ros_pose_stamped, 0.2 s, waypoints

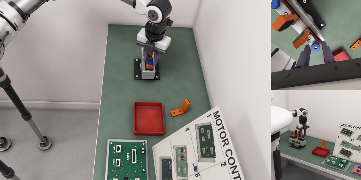R 780 104 125, 0 0 -100, 90 -44 0, 31. Base. Camera 682 -535 781, 5 60 -80, 100 0 6
pose: {position: {x: 0.7800, y: 0.1042, z: 0.1246}, orientation: {x: -0.849, y: -0.529, z: 0.001, w: 0.002}}
gripper: {position: 0.0305}
base: {forward: 0.0000, left: 0.0000, turn_left: 0.000}

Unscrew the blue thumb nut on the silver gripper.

pose: {position: {x: 0.7799, y: 0.1041, z: 0.1246}, orientation: {x: -0.957, y: -0.291, z: 0.000, w: 0.002}}
base: {forward: 0.0001, left: 0.0001, turn_left: 0.000}
